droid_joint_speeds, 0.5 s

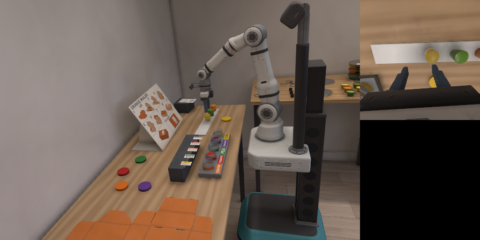R joints 15 5 124 1 51 -16, 430 -95 104, 0 1 -100, 2 -100 -1, 54. Torso joints 413. Base. Camera 47 1439 730, 32 -86 -39, -95 -29 -13

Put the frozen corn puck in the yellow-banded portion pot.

[0.12, 0.15, -0.03, 0.00, -0.12, -0.12, 0.51, 0.000, 0.000, 0.000, 0.000]
